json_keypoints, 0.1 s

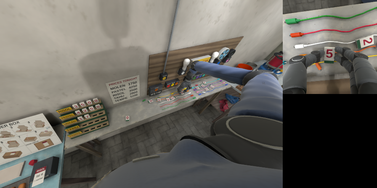R 664 -760 45, 0 0 -100, 16 99 0, 28, tips 0 -27 176, 15 24 178, -15 24 178. Base. Head -21 49. Camera 129 -39 884, 61 -23 -76, -36 -93 0
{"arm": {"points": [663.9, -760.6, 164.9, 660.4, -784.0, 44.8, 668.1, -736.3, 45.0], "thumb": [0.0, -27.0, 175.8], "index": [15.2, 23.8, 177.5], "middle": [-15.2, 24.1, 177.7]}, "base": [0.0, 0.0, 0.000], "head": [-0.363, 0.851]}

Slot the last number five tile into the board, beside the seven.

{"arm": {"points": [664.3, -760.6, 173.7, 661.8, -776.4, 53.6, 667.2, -743.3, 53.8], "thumb": [0.0, -12.0, 170.7], "index": [15.2, 14.4, 174.4], "middle": [-15.2, 13.0, 174.5]}}
